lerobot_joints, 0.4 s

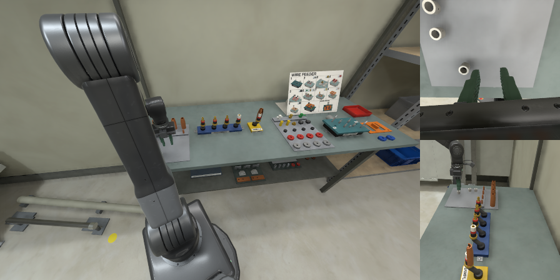R joints 4 28 99 -1 53 12, 471 -99 78, 0 -1 -100, -27 -96 1, 31. Torso joints 431. Base. Camera -98 -40 620, 62 -35 -70, -49 -87 0
{"j1.pos": 4.4, "j2.pos": 28.2, "j3.pos": 98.9, "j4.pos": -0.7, "j5.pos": 52.9, "j6.pos": 11.8, "grip.pos": 28, "t1.pos": 431.3, "forward.pos": 0.0, "left.pos": 0.0, "turn_left.pos": 0.0}

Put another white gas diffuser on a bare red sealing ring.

{"j1.pos": -2.8, "j2.pos": 31.3, "j3.pos": 101.5, "j4.pos": 0.0, "j5.pos": 47.0, "j6.pos": 13.8, "grip.pos": 28, "t1.pos": 431.4, "forward.pos": 0.0, "left.pos": 0.1, "turn_left.pos": 0.0}
